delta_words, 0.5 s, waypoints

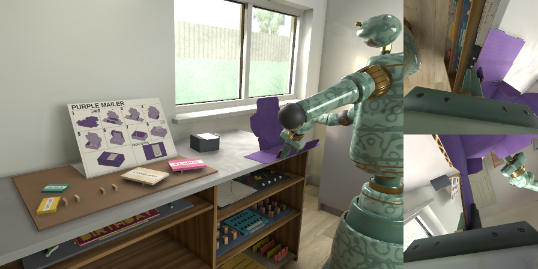R 466 299 1607, -74 5 -67, 66 -16 -73, 3. L 398 411 1269, -24 89 38, -62 -44 65, 0. Base. Camera 440, 0 23 97, 100 -1 0

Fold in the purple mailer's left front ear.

R left 1 up 1 tipaway 0 close 3 L up 20 away 40 tipaway 6 ccw 1 tipleft 6 B500500500
